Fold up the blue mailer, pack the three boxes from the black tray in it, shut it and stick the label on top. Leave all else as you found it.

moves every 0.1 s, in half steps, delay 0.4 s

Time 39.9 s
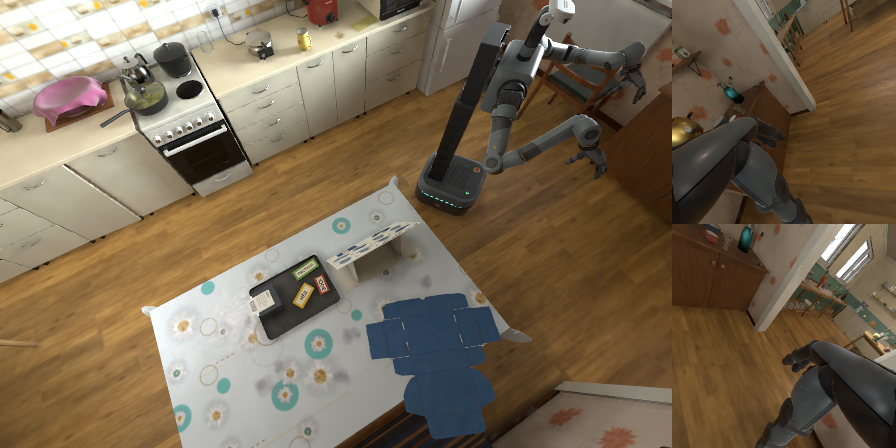C564 R758777448501600499587499450096t517487622i529606623m506607625r482607621e672792468 L846781554499600500413500550096t517513622i529394623m506393625r482393621e805779646

B562496440
B566496438
B568496436
B569496435
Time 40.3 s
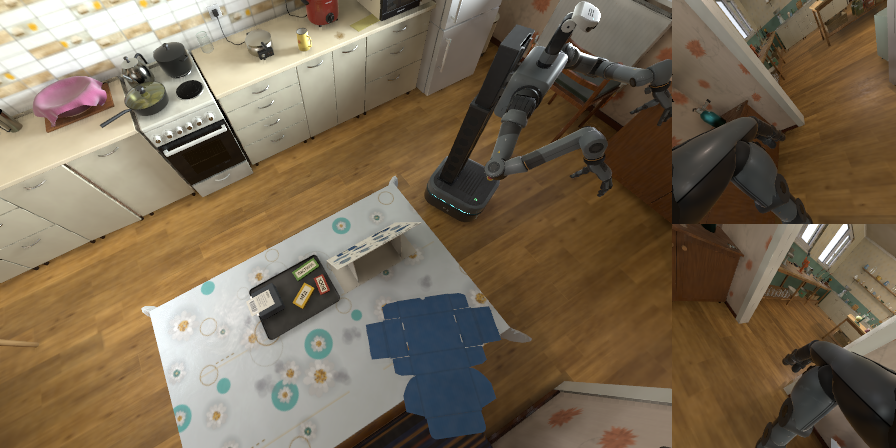C564 R755777427501600499578499437096t517487622i529606623m506607625r482607621e673792461 L860781517499600500423500563096t517513622i529394623m506393625r482393621e833779615

B571495432
B571495431
B573495430
B574495430
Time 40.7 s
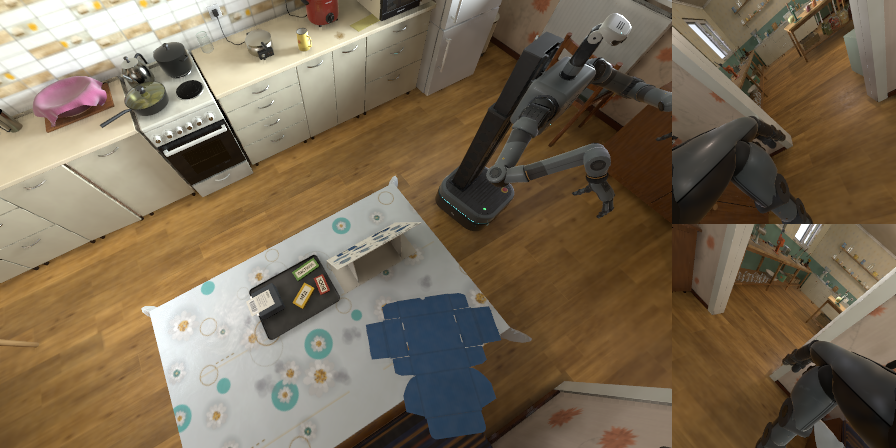C564 R749777405500600499566499425096t517487622i529606623m506607625r482607621e674792452 L867781477499600500434499575096t517513622i529394623m506393625r482393621e859779573

B576494428
B575494429
B576494429
B574495431
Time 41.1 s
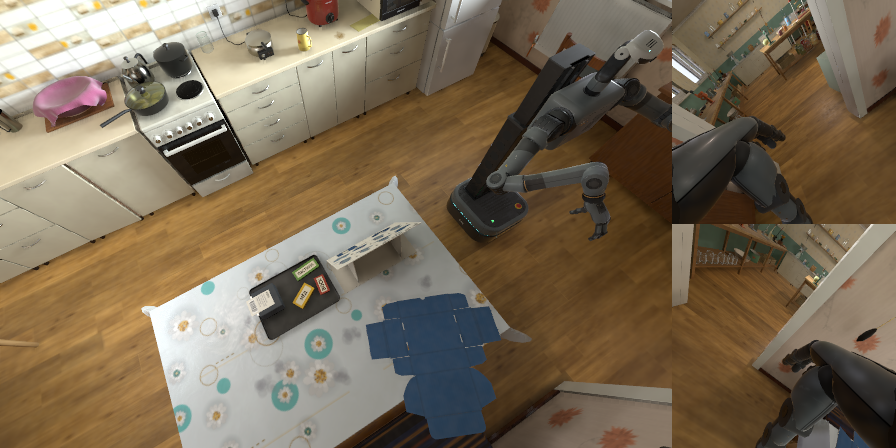C564 R736777381500600499549499413096t517487622i529606623m506607625r482607621e672792442 L866781426499600500451499587096t517513622i529394623m506393625r482393621e879779522

B573495431
B574495430
B572495432
B571495435
